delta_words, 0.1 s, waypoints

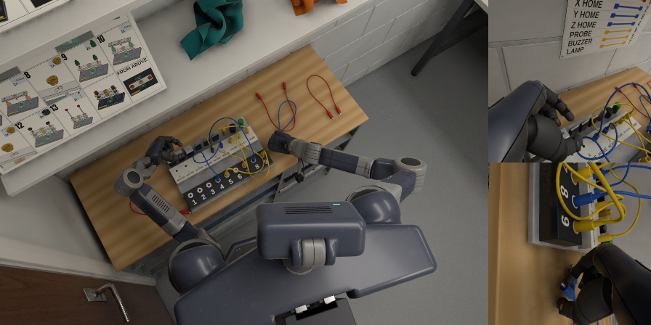R 143 1430 565, 8 87 49, -98 0 17, 11, tips 14 28 124, 15 64 125, 6 44 74, -10 40 66, -21 39 59. L -206 1243 469, 69 69 19, 27 0 -96, 12, tips 15 -28 124, 15 -66 125, 6 -43 74, -10 -40 66, -21 -39 59. Base. Camera 1444, 1 95 32, 100 -1 0

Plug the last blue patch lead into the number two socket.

R down 3 away 4 tipaway 12 ccw 1 tipright 2 close 11t502513497i502488497m500500497r500500497l500500498 L left 1 down 1 away 1 tipaway 0 open 1t500500500i500500500m500500499r500500500l500500500 B500500500
